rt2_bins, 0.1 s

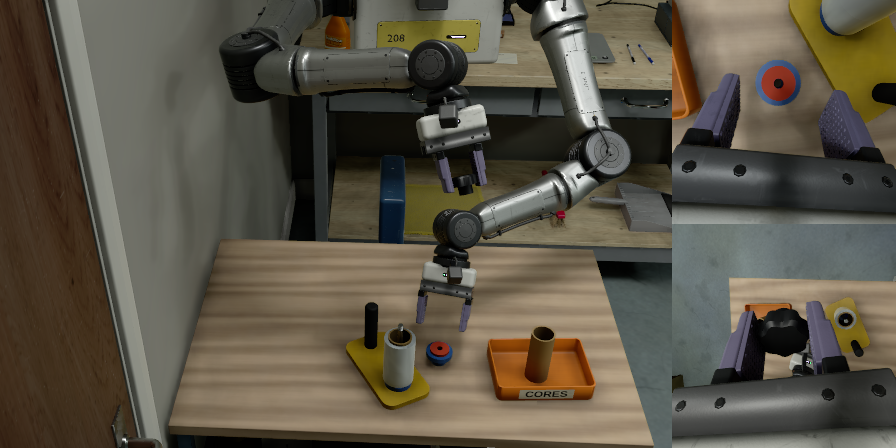R 654 -23 1334, 53 20 -82, 10 -98 -17, 38. L 528 -10 945, 55 -19 -82, -32 -95 0, 69. Base. Camera 1683 -249 2004, -81 3 -58, 4 100 -1

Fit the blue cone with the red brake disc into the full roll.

0 128 128 128 128 128 128 170 128 129 128 128 128 128 68 128 128 128
